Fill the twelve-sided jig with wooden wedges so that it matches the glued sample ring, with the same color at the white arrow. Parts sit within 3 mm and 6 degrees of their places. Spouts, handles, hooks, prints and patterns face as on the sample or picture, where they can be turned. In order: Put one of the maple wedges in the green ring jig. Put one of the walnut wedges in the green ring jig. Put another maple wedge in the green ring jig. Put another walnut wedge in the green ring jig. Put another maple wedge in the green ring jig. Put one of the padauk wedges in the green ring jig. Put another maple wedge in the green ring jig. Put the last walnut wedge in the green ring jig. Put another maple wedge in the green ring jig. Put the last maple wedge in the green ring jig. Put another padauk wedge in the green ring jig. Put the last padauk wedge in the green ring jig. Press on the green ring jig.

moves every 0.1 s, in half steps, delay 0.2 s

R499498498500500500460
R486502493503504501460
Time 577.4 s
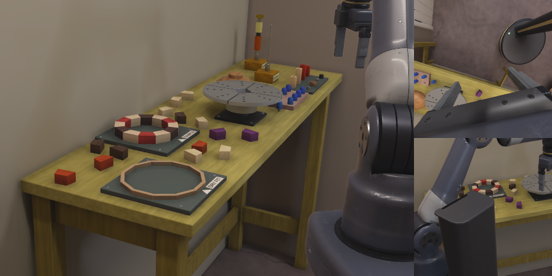C521 R587578607500600500520500402110e580505525

R465510485505510502460
R437518475511520504460
R416524467514528507460
R403526461513532510460
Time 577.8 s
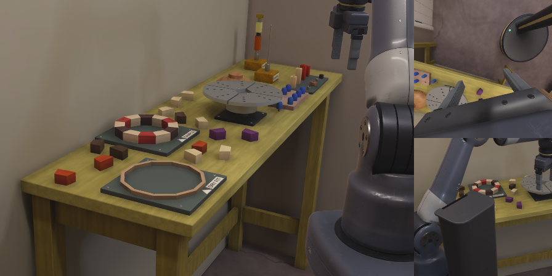C521 R584579606499600502516502401091e579504523

R400528460512532512467
R400528460513532514500
R402526460511532515500
R405526461509532516500
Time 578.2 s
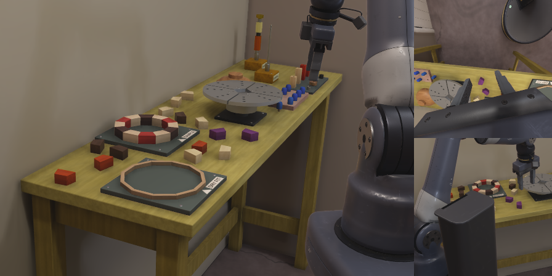C521 R561586598493599514489513401051e572497513

R405528462508532518500
R405526462507532521500
R408526463504532520500
R410526463502532521500
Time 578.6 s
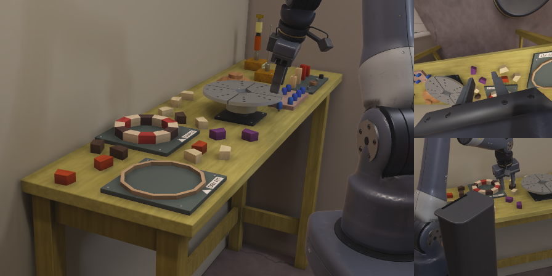C521 R540593589485596524463517409040e567494506

R410526463503530523500
R411524464501530523500
R411524464500530524500
R420522467499526522500
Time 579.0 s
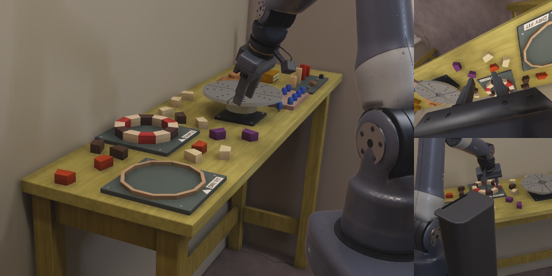C521 R520599582477592531440512421040e561493503

R436518473499522518500
R460512482498514512500
hold
hold
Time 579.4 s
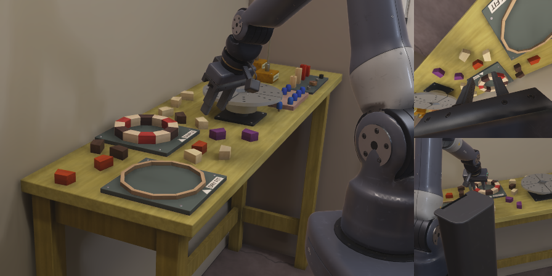C521 R504603575470589535426501433040e555495502

R502498499
hold
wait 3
R494514502
R489532505
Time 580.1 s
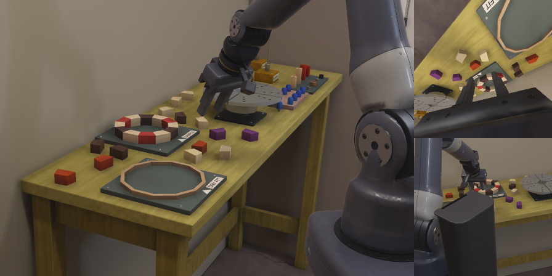C521 R503603575469588535425500434040e554495502

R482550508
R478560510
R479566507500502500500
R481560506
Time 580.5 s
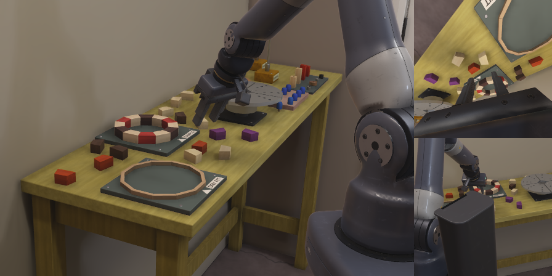C521 R500612577469588535425500434040e551498507

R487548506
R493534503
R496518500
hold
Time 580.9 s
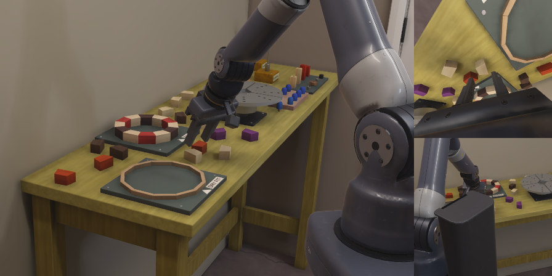C521 R497624578470589535424500434040e544505515

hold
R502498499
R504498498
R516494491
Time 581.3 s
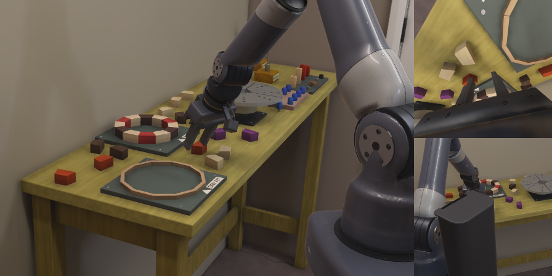C521 R496625578470588535424500434040e542506516

R527492482497498497500
R541492474493496494500
R550494470493496494500
R544500475493498494500
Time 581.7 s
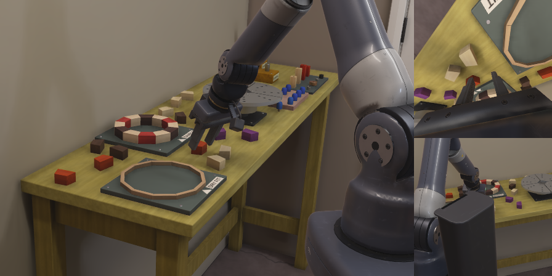C521 R500624576470589533425500434040e544505515

R530506483
R516506491
hold
hold
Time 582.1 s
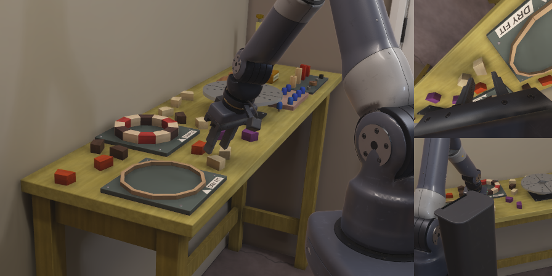C521 R508625571473592530426500433040e548502513

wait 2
R502510499499500498500
R504522498
R502526499
R502524499
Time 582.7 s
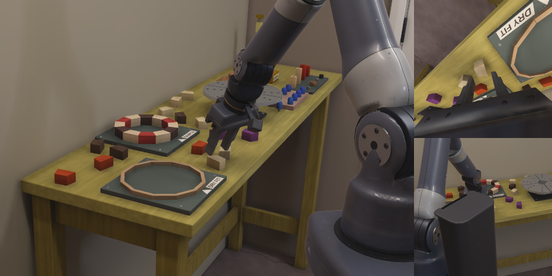C521 R509626571473592529426500433040e548502514

R502518499
R502510499
hold
hold
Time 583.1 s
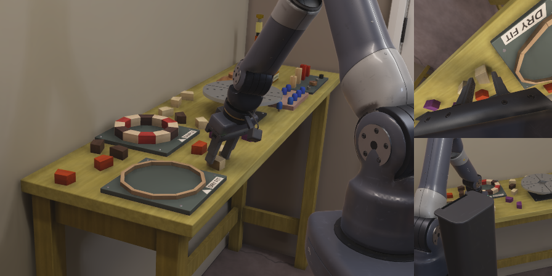C521 R509631571474592529426500433040e546505517

R499498498500500500480
hold
hold
hold
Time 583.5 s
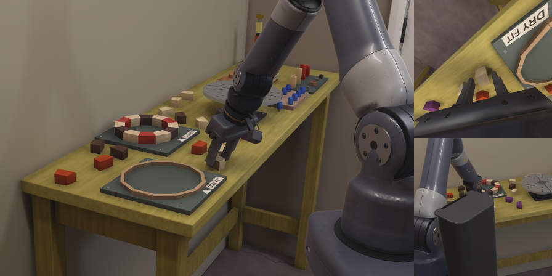C521 R509632571474592529426500433039e546505517

hold
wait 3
R500484500
R497468499
R484456487500506500500
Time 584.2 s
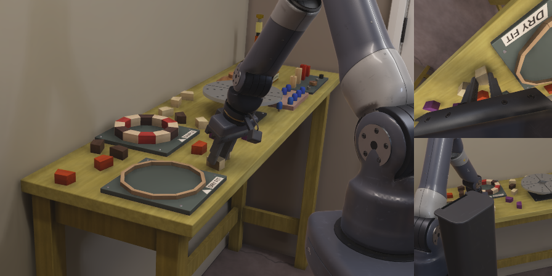C521 R509632571474592529426500433025e546505517

R466452476500514500500
R447460462500522500500
R433474455500528500500
R421484449500532500500
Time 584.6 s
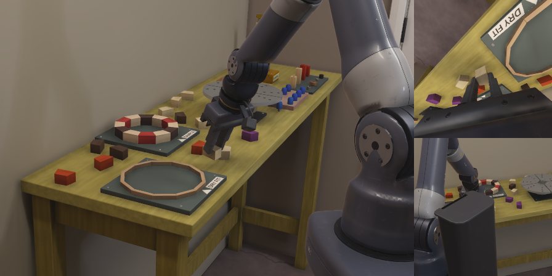C521 R505623568475592531423500437025e547501510

R417490444501536502500
R414494441501536502500
R412498442498536501500
R415500445498536501500
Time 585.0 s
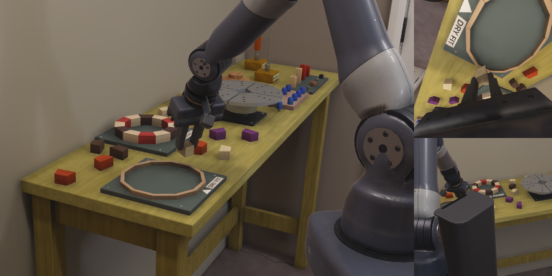C521 R489619557483592536410500456025e538500501

R420502445501534502500
R437508455501528502500
R456514469498520501500
R475512482498510501500
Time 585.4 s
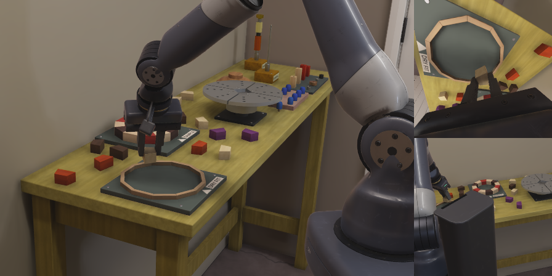C521 R470619545493592539402500481025e526505495

hold
hold
hold
hold
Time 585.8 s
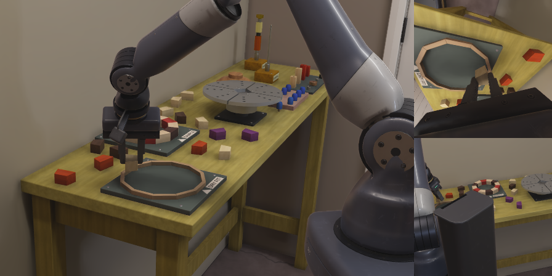C521 R463621541496592539400500490025e520509493

hold
R503500501
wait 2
R503512501501500502500
R501526502503500501500
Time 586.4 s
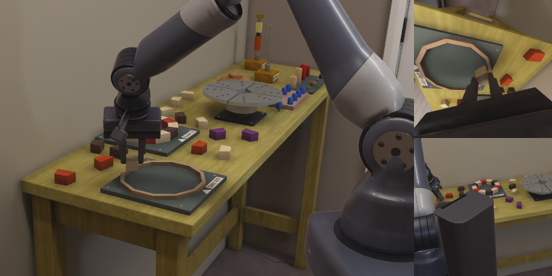C521 R463621541496592539400500490025e520509494

R501528502
R498524501
R499518498
R497512499
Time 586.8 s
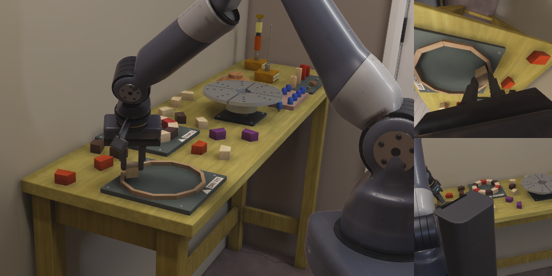C521 R463626541496592540400500490025e518511494

R497506499
hold
R500502500
hold
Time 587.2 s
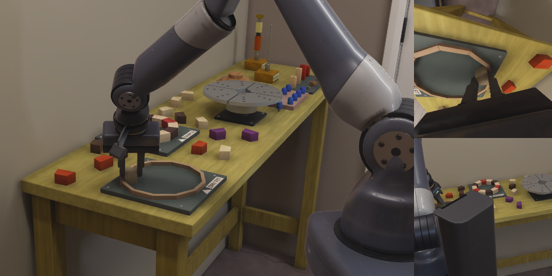C521 R463629541496592540400500490025e516513495

hold
R502502499500500500515
hold
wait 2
R501490502
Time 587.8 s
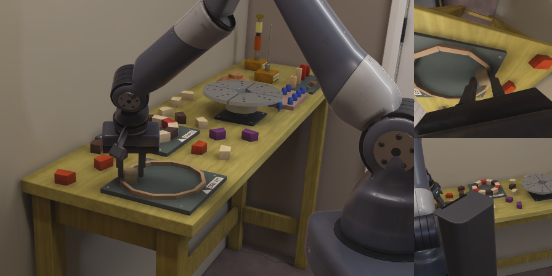C521 R463629541496592540400500490035e516513495

R501476502
R497462508501502502500
R489456524503504501500
R475460548504506500500
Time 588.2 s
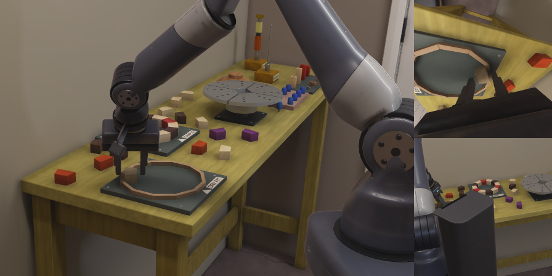C521 R462628541496592540400500490040e517512495

R461476571506508499500
R455490583508510499500
R453500588509512501500
R452506586509510501500
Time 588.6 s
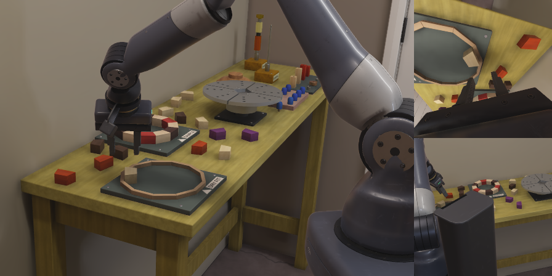C521 R457619551497590543400500495040e517513498

R453508588509510501500
R454510585509510501500
R457512582509510501500
R463516566507508501500
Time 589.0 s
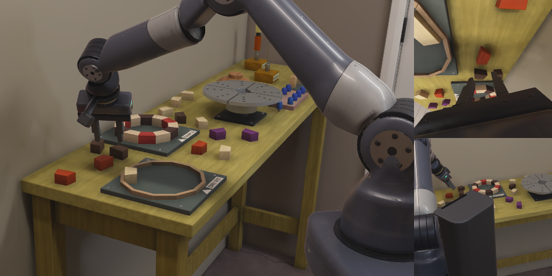C521 R447620568501588547400500502040e509527506

R475518548507504501500
R486514528504502500500
R495506509
hold
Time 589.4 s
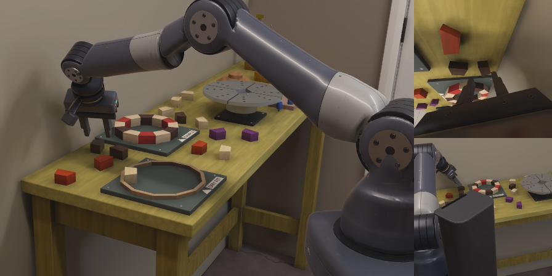C521 R438624586505585552400500509040e502545514

hold
hold
hold
R501496497
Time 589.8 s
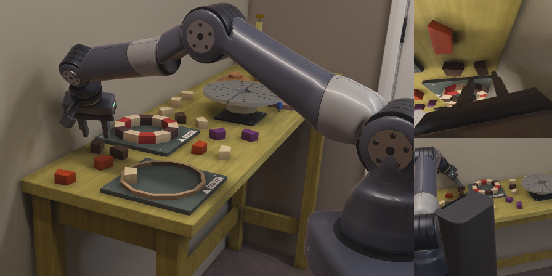C521 R437625587505585553400500510040e502547514

hold
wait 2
R502510504
R502520510
R502526510
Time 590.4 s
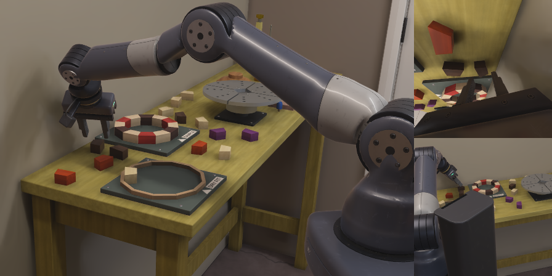C521 R437625587505585553400500509040e502547514

R500522504
R501516502
R502508499
hold
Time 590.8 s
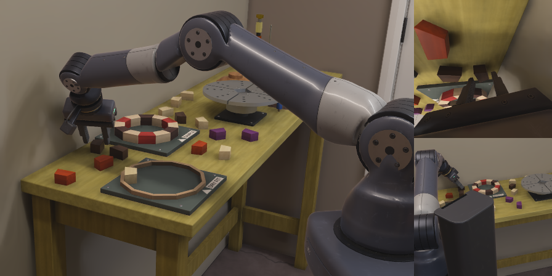C521 R437630589505585553400500510040e501551515

hold
R502498499500502500481
hold
hold
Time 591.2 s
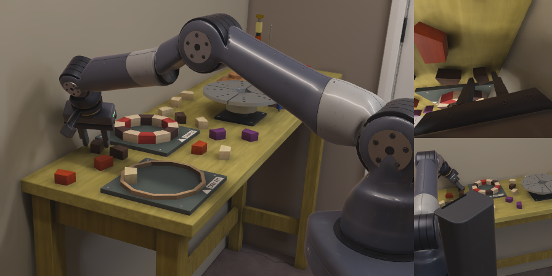C521 R437631589505585553400500509040e501552516

hold
hold
hold
R502482499501500502495
R505466496
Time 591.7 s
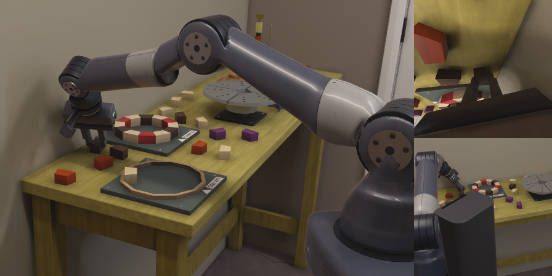C521 R437631589506585552401500510025e501553516

R519456483500502500500
R537454469499504498500
R555460450500508500500
R571472437500512500500
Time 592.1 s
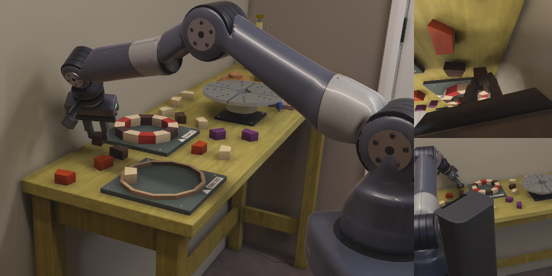C521 R439624587506585553401500511025e502546514

R577482432500514500500
R580488428499514498500
R578492429499514498500
R578494429500514500500
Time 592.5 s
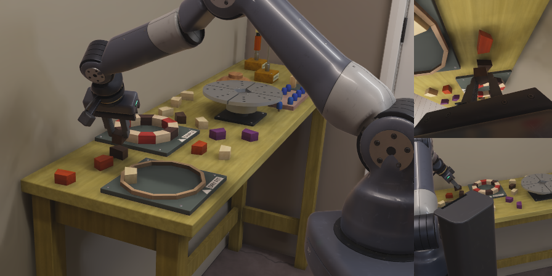C521 R454619573510585552402499520025e509527507

R580496428500512500500
R580498428499512498500
R579500431499514498500
R579500431497514499500
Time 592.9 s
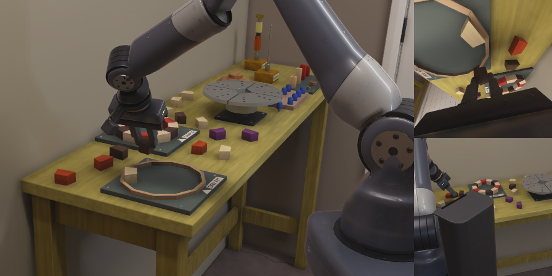C521 R470618559514585552404499528025e517513499

R575502433498512501500
R569504438500512500500
R555510450499510498500
R536514467499506498500
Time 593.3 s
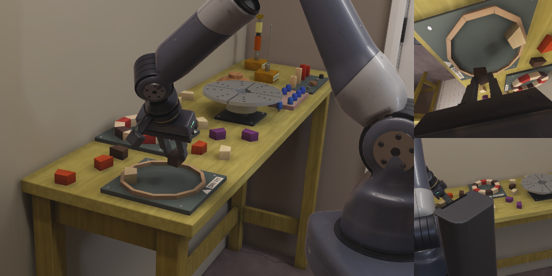C521 R488619542519585549407499538025e525505492

R520510485
R505502496500502500500
hold
hold
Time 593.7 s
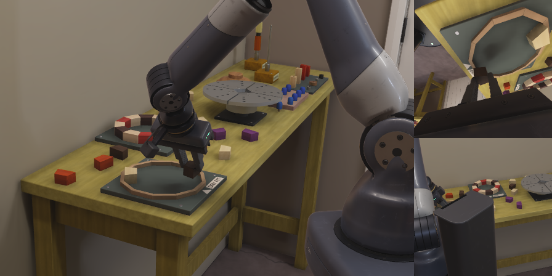C521 R495621536522585548409500541025e527502489

hold
hold
R501500502
R501502502
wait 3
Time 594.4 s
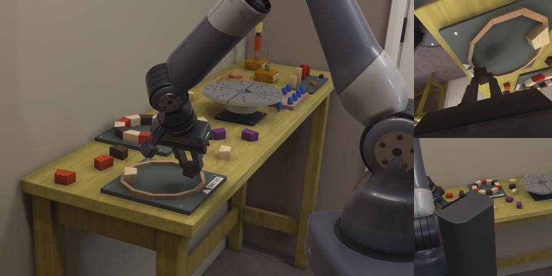C521 R495621536522585548409500542025e526503489

R502512499
R502526499
R502528499
R502524499
R504518498
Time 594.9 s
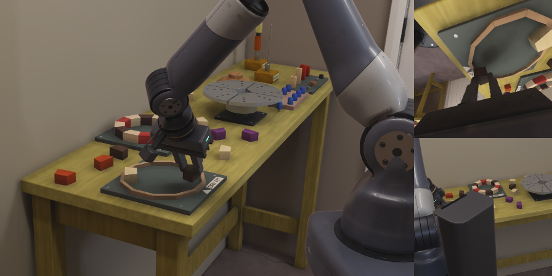C521 R495624536522585548409500542025e524504490

R504512498
R504506498
R502504499
hold
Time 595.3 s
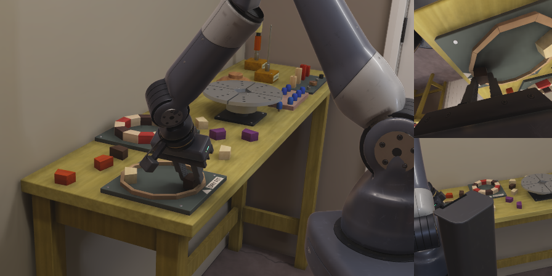C521 R495628536522585548409500542025e522506491

hold
R502500499500498500515
hold
hold
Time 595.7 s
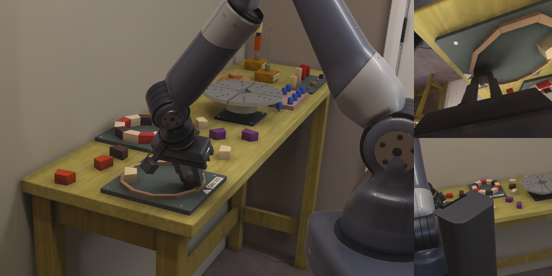C521 R495629536522585548409500542025e522507491

hold
R500496500
R500484500
R502470504
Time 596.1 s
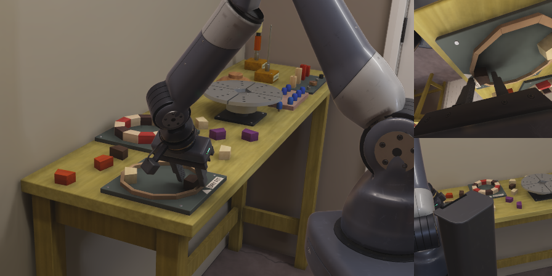C521 R496629536522585548409500541040e522507491

R504460524500496500500
R504458549500490500500
R505470576498484501500
R506482595498480501500
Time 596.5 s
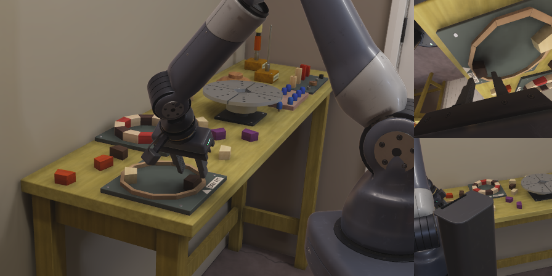C521 R496623538521585549408500540040e526504491

R507492606498478501500
R505496607498478501500
R507500606498478501500
R506500604498476501500
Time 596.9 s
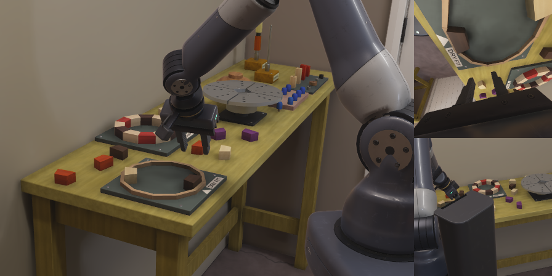C521 R497619557514586550404500526040e531503499

R507502606500476500500
R506504604500478500500
R505504602498478501500
R506504604498478501500
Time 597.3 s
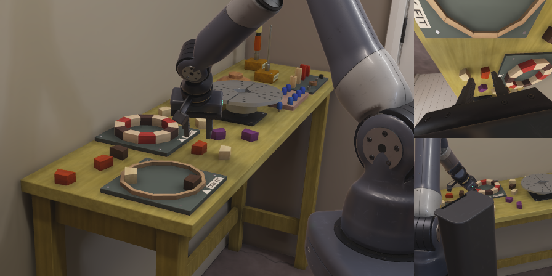C521 R498619581505586550400500509040e535507511

R506504604498478501500
R505504602500476500500
R505504602500476500500
R506506600498478501500
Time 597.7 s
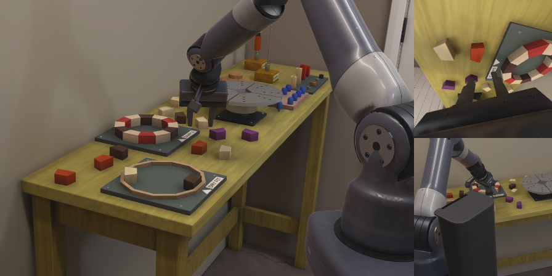C521 R499620604496587548400500493040e537514523

R505510598498478501500
R506512589499480498500
R504514570499484498500
R502514545500488500500
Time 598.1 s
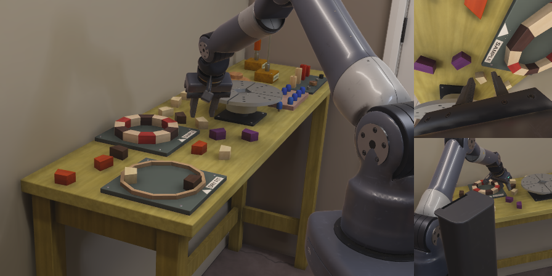C521 R500622627488588546403499476040e540526536

R501508522
R502502506
hold
hold
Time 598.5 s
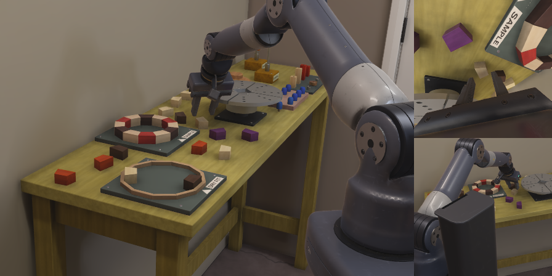C521 R501625638485589544405500468040e541537543

hold
hold
R498496496
hold
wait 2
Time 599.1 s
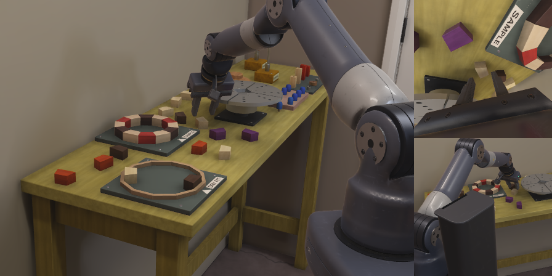C521 R501625638485588544405500468040e541536543

R499510503
R498520505
R497526503502498499500
R498524501
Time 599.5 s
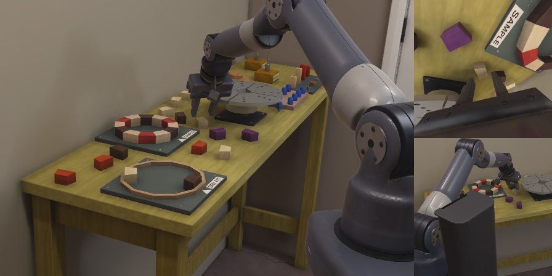C521 R500627639485588544405500468040e541537544

R500514500
R502508499
hold
hold
